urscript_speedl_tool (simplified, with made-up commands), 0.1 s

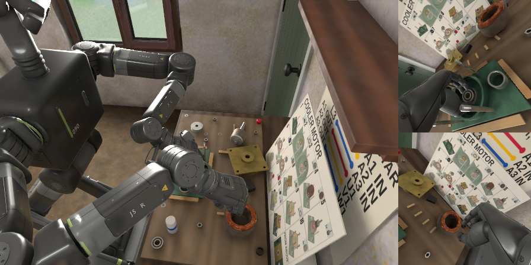R 53 580 329, 0 100 0, 99 0 12, 9, tips 15 30 125, 15 64 126, 6 44 74, -10 40 66, -21 39 59. L -57 702 551, 4 98 19, -100 4 1, 27, tips 15 -26 124, 24 -69 125, 6 -67 126, -10 -40 66, -21 -39 60. Base. Camera 744, -2 70 71, 100 3 0

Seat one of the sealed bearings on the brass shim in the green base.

right: speedl(in_tool([0.000, 0.000, 0.000, 0.00, 0.00, 0.00]), a=5)
right: rq_move(231)
right: set_thumb([0.000, 0.000, 0.000])
right: set_index([0.000, 0.000, 0.000])
right: set_middle([0.000, 0.000, 0.000])
right: set_ring([0.000, 0.000, 0.000])
right: set_little([0.000, 0.000, 0.000])
left: speedl(in_tool([-0.004, -0.005, -0.020, -0.03, 0.05, 0.00]), a=5)
left: rq_move(255)
left: set_thumb([0.000, -0.021, -0.010])
left: set_index([-0.001, 0.016, -0.006])
left: set_middle([0.000, 0.010, -0.005])
left: set_ring([0.000, 0.000, 0.000])
left: set_little([0.000, 0.000, 0.000])
set_base([0.000, 0.000, 0.00])
